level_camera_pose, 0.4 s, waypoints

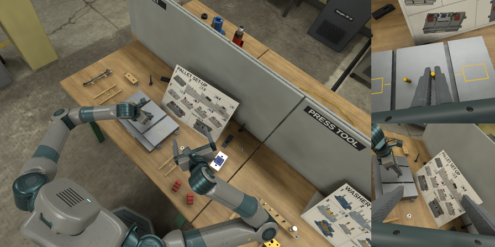R 109 853 433, -8 50 86, 90 -35 28, 128. L -88 1150 707, 41 81 42, 71 1 -70, 9. Base. Camera 1239, 9 86 50, 99 -10 0
R527713358492550586590465528128 L478788427541581542571501430009 B500500500

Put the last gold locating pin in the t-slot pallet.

L478789427541581542571500430000
